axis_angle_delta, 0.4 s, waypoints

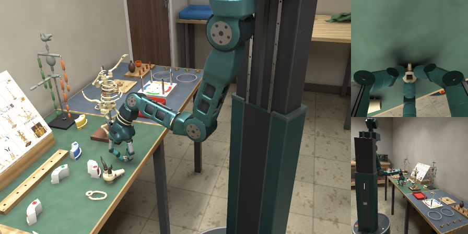R 248 -371 800, 0 2 -100, -88 48 1, 15, tips 0 -16 152, 14 8 152, -14 8 152. Base. Camera 753 608 1592, -53 -68 -50, -77 63 -4

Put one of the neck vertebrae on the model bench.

position: 0.0 0.0 -0.4; rotation: -0.83 -0.56 0.04 0.1; gripper: 2.1; thumb: 0.0 -0.3 0.0; index: 0.3 0.2 0.0; middle: -0.3 0.2 0.0
base: 0.0 0.0 0.0
